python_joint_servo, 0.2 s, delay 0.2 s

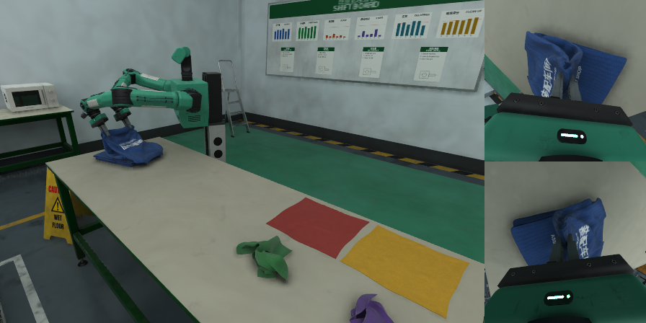R joints 108 29 -114 108 130 -62 13, 462 -35 966, -36 31 -88, -66 58 47, 9. L joints 100 17 -107 78 111 -105 -73, 592 112 969, -36 31 -88, 66 -58 -47, 9. Torso joints 608. Base. Camera 382 1953 1459, -32 -87 -37, -94 35 0
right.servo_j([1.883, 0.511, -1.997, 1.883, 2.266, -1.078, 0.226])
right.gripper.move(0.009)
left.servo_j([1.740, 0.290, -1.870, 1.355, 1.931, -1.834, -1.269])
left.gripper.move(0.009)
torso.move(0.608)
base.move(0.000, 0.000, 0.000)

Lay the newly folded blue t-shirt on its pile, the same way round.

right.servo_j([1.797, 0.549, -1.994, 1.810, 2.294, -1.101, 0.116])
right.gripper.move(0.006)
left.servo_j([1.719, 0.172, -1.965, 1.185, 1.978, -1.845, -1.347])
left.gripper.move(0.006)
